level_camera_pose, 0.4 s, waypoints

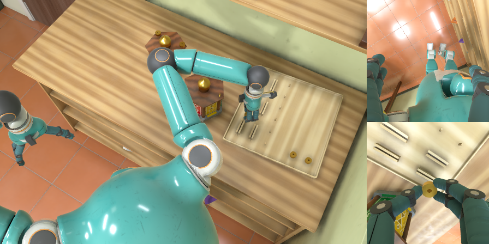R 203 1124 600, 1 100 0, 14 0 -99, 14, tips 0 -16 145, 12 16 146, -12 15 146. L -421 881 372, 0 100 0, 88 0 47, 126, tips 0 75 145, 12 -74 147, -12 -74 147. Base. Camera 1257, -3 89 45, 100 3 0
R551781400501600500514500401014t500500500i500500500m500500500 L395720343500600500588500547126t500500500i500500500m500500500 B500500500

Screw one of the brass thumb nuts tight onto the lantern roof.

R531769415500600500548500412000t500514494i500489496m500490496
